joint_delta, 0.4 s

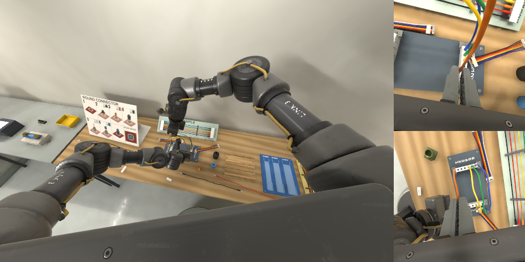R joints 89 -3 -110 76 -58 1 100, 541 53 252, 7 20 -98, 94 -33 0, 2. L joints 55 14 -111 86 -8 -49 103, 517 -4 79, 57 -32 -76, -40 -91 8, 5. Torso joints 922. Base. Camera 123 -10 829, 59 -8 -80, -14 -99 0

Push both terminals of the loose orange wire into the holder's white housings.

R460512481495527471479498 L499457503456464481509495 B500500500
